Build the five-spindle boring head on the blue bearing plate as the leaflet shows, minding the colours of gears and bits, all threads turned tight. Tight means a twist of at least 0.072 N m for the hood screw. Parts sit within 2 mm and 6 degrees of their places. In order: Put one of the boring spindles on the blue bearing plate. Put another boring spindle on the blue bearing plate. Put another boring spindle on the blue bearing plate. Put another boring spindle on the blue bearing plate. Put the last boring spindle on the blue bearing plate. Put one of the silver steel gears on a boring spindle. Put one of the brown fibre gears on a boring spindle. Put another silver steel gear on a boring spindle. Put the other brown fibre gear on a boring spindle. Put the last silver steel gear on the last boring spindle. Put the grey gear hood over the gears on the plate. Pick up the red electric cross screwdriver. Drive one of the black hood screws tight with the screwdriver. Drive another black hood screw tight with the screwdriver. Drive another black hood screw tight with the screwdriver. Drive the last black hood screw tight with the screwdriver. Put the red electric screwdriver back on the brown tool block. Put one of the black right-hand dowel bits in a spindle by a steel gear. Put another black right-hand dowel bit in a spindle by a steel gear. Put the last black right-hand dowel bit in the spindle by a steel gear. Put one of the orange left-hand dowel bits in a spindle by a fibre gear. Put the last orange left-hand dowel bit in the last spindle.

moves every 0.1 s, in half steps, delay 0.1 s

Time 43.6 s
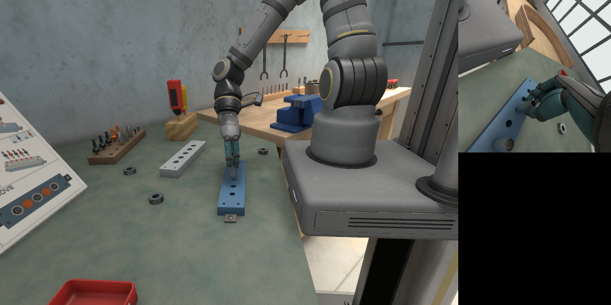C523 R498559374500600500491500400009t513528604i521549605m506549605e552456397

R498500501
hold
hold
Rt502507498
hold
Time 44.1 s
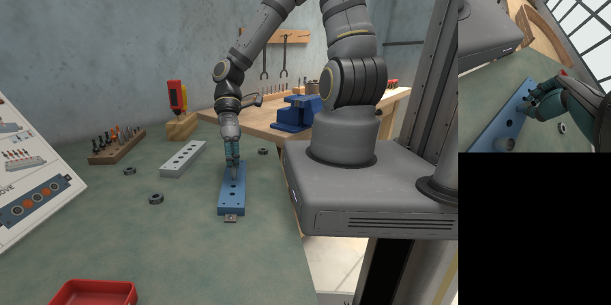C523 R498559374500600500491500400009t513528604i521549605m506549605e551456397

hold
R500504500
R500508500
R500510500
R498510501
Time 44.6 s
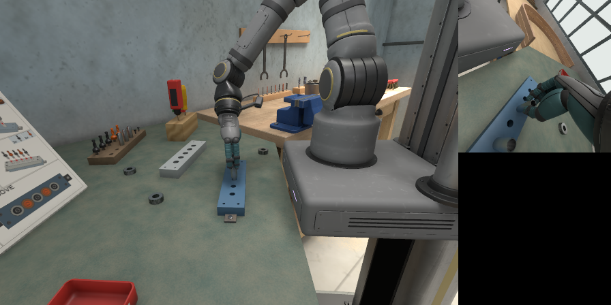C523 R498560374500600500491500400009t514528604i521549605m506549605e551457398

hold
R497504499
R500500500
hold
hold
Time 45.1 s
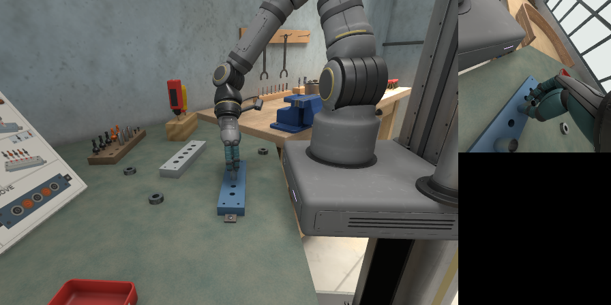C523 R498562374500600500491500400009t514528604i521549605m506549605e550458400

Rt500505498i499497499m500498499
Rt500502500i500499500m500499500
Rt500499500i500501500m500501500
Rt500499500i500501500m500502500
Rt500498500i500502500m500502500
Rt500498500i500503500m500503500
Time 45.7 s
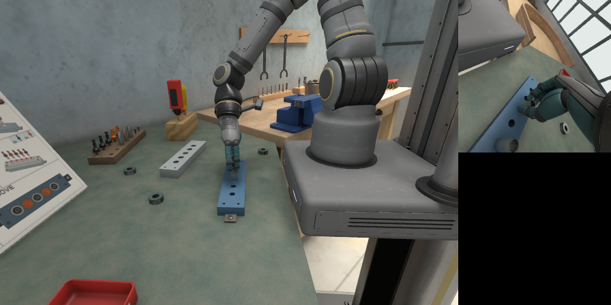C523 R498561374500600500491500400012t514526604i521551606m506551605e550458400

Rt500495500i500507500m500506500
Rt500494500i500508500m500508500
Rt499495500i499506500
hold
hold
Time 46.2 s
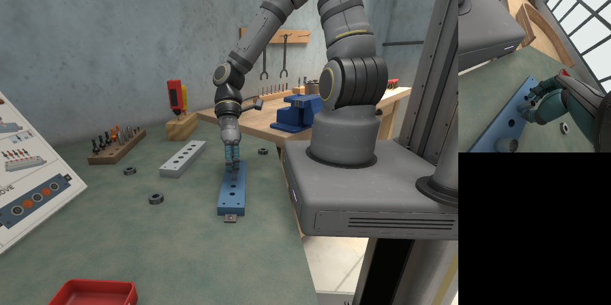C523 R498561374500600500491500400027t513520605i520559606m506559605e550457400

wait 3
R496488502
R493476505500502500500
R482464514498510501500
R469462524494522500500
R451466538487544501500
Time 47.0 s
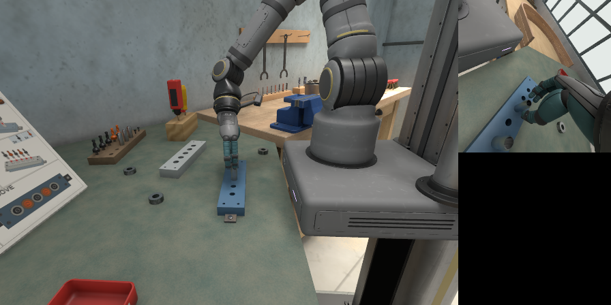C523 R497558375500600500489500401028t513519605i520560606m506560605e552456397

R437474547483562501500
R426484556479576502500
R417490562479580502500
R414492565479582502500
R413492566479582502500
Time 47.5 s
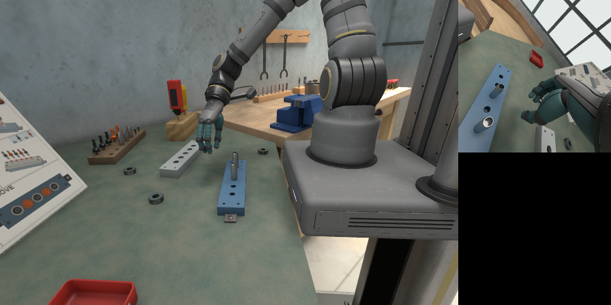C523 R483553385497599488447488416028t513519605i520560606m506560605e553458401

R414492565479582502500
R414494565479582502500
R414494565479582502500
R412494564479582502500
R412492564479582502500
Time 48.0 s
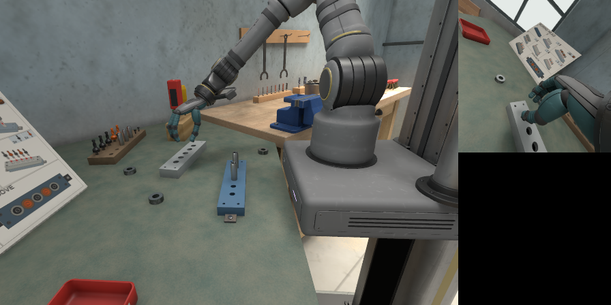C523 R464551399485596477409478466028t513519605i520560606m506560605e553462409

R412492564479582502500
R415494561479582502500
R416494563479582502500
R416490565479582502500
R414488565479582502500
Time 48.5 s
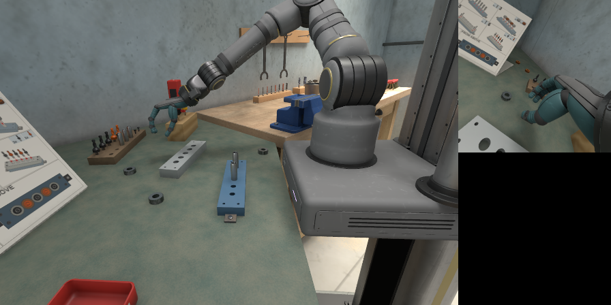C523 R446550411471592476406476523028t513519605i520560606m506560605e552476423

R413488562480582504500e425562518
R412490560482584503500e409548499
R410490561481584501500e398542483
R412492560481582501500e387538466
R414492555481582501500e385538452
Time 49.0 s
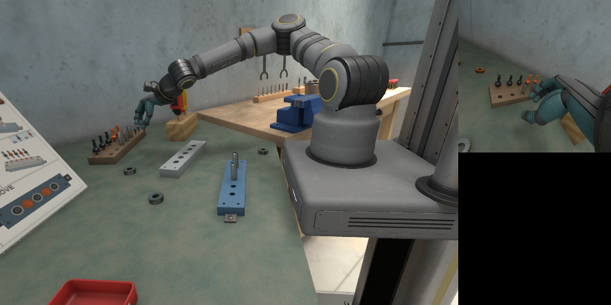C523 R427548426457589483438484577028t513519605i520560606m506560605e537491428

R421494550482580503500
R434500540484570502500
R448506532487554501500
R466512523494532500500
R477516514
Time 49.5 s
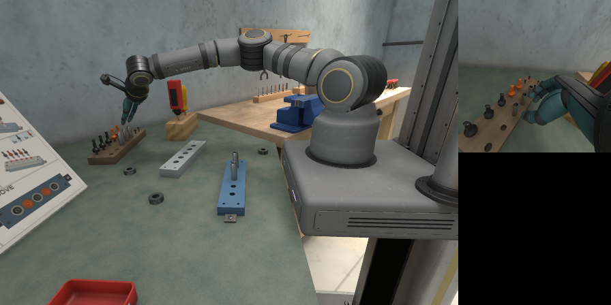C523 R409547439450587498495499600028t513519605i520560606m506560605e514500416

R488512507
hold
R498500501
hold
hold
hold
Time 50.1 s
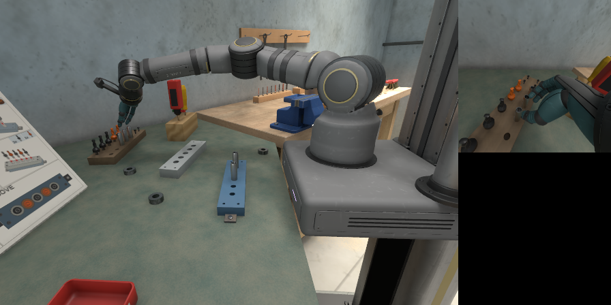C523 R406550441450587501502500600028t513519605i520560606m506560605e509503413

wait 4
R500498500
hold
hold
Re498492496
R500500500e497476486
Re495462476
Re490458470
Re491460467
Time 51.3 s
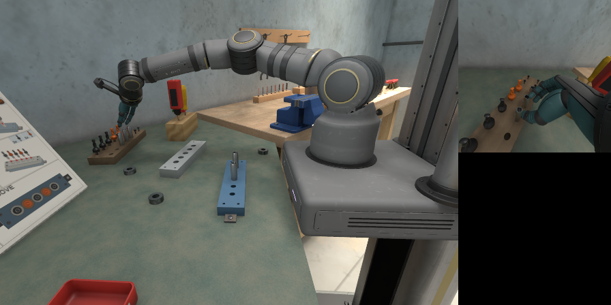C523 R406550440450587501501500600028t513519605i520560606m506560605e509500411

Re489462463
Re489468461
Re488472460
Re487478458
Re487480458
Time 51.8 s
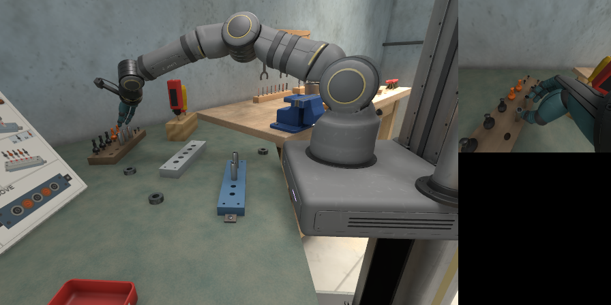C523 R406550440450587501502500600028t513519605i520560606m506560605e507492403

Re487484458
Re488488460
hold
hold
hold
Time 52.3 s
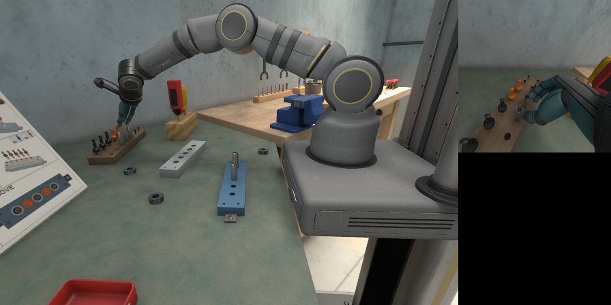C523 R406550440450587501501500600028t513519605i520560606m506560605e504489394

hold
R497504499t500502500i500498500m500499500
R491512499t500507499i500496499m500497499
R482526499t500502500i500498500m500498500
R477538501
R478544500
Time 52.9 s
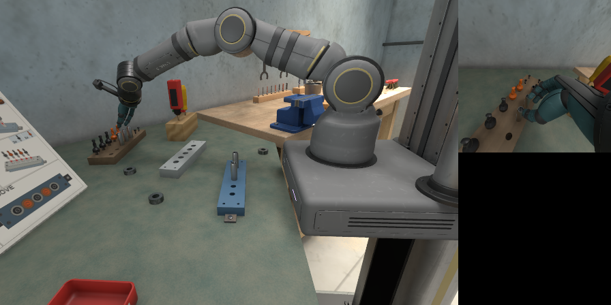C523 R405551440450587501502500600021t513523604i520557605m506558605e503491394

R485544500
R493536499
R498526501
R500514500
hold
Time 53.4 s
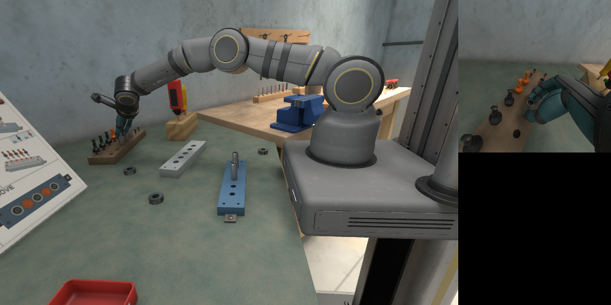C523 R401560440450587501502500600023t513522604i520557606m506558605e500500394

hold
hold
Rt500502500i500496500m500497500
Rt500504500i500494500m500495500
Rt500504500i500494500m500495500
Rt500504500i500494500m500495500
